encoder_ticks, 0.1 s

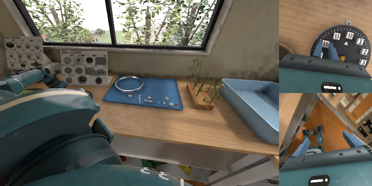R joints 152 58 -115 100 -53 114 -137, 349 -312 404, 0 0 -100, 0 -100 0, 110. L joints 95 116 -107 53 107 -61 -33, 109 829 57, 29 20 -94, 56 -83 0, 21. Torso joints 330. Base. Head 45 38. Camera 90 61 491, 56 56 -62, 71 -71 0
3783,2711,743,3186,1441,3342,485,110,3130,3364,827,2648,3265,1353,1672,21,330,0,0,2048,2560,2481

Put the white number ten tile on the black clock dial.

3783,2711,743,3186,1441,3342,485,110,3133,3362,824,2643,3267,1353,1669,10,330,0,0,2048,2560,2481
